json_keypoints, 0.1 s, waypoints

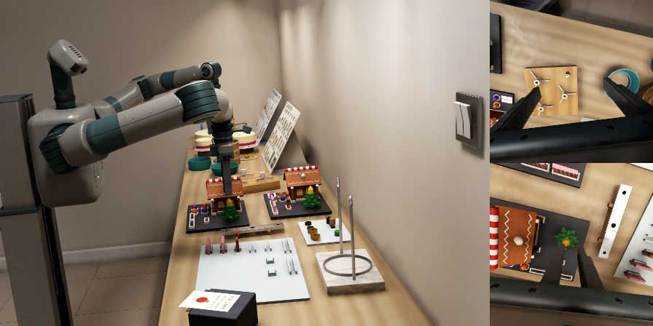R 540 -61 125, 0 0 -100, 3 -100 0, 26. L 553 451 226, 0 0 -100, -28 96 0, 128. Base. Camera 411 -1873 643, 10 97 -23, 99 -13 -8
{"right": {"points": [540.3, -60.9, 244.5, 539.5, -37.7, 124.5, 540.9, -84.0, 124.5]}, "left": {"points": [552.9, 451.6, 345.7, 532.1, 522.3, 225.4, 573.2, 380.1, 225.9]}, "base": [0.0, 0.0, 0.000]}

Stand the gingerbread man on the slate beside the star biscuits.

{"right": {"points": [536.9, -83.5, 256.3, 533.4, -60.5, 136.3, 539.9, -106.4, 136.3]}, "left": {"points": [553.0, 450.0, 345.9, 532.7, 521.6, 226.2, 572.7, 379.1, 225.6]}, "base": [0.0, 0.1, 0.001]}
